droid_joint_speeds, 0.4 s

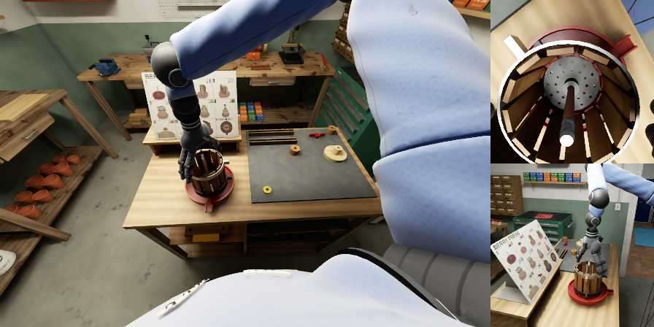R joints 115 13 -109 120 -67 13 61, 582 72 1046, 2 -1 -100, -71 71 -2, 152, tips 0 -95 175, 15 93 176, -15 94 177. Torso joints 732. Base. Head -10 50. Camera 133 -17 1543, 63 -12 -77, -18 -98 0

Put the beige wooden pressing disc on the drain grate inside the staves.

[0.09, 0.03, 0.09, 0.00, -0.06, 0.13, -0.01, 0.00, 0.000, 0.000, 0.000, 0.000, 0.000, 0.000, 0.000, 0.000, 0.000, -0.001, 0.000, 0.000, 0.000, 0.00, 0.00]
